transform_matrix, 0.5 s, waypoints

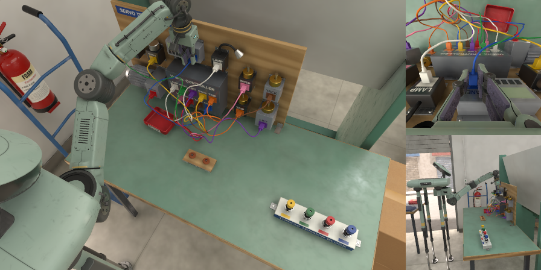R 837 -32 307, 12 0 -99, -1 100 0, 17. Base. Camera 142 -494 1008, 48 30 -83, 45 -89 -6
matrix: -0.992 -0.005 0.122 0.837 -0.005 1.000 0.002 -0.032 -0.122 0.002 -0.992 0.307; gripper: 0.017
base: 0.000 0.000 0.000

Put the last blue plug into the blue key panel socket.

matrix: -0.992 -0.005 0.122 0.835 -0.005 1.000 0.002 -0.033 -0.122 0.001 -0.992 0.308; gripper: 0.032
